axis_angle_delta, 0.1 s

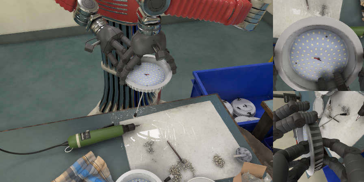R 414 329 230, 15 86 -49, -9 -48 -87, 3, tips 18 -10 145, 18 10 146, -18 9 146, -18 -8 146. L 426 386 236, -1 -3 -100, 76 -64 1, 126, tips 19 81 142, 18 -80 142, -18 -82 141, -18 81 142. Camera 886 648 689, -59 -38 -71, -54 84 -1

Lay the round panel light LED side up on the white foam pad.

right position: 0.0 0.0 0.1; rotation: 0.75 -0.62 -0.25 0.3; gripper: 0.0; thumb: 0.0 0.8 -0.4; index: 0.0 -1.7 -0.8; middle: 0.0 -1.7 -0.9; ring: 0.0 1.6 -0.8
left position: 0.0 0.0 -0.1; rotation: -0.06 0.98 0.21 0.1; thumb: -0.1 -2.2 0.7; index: 0.0 3.5 0.9; middle: 0.0 3.7 1.0; ring: 0.0 -3.6 0.9
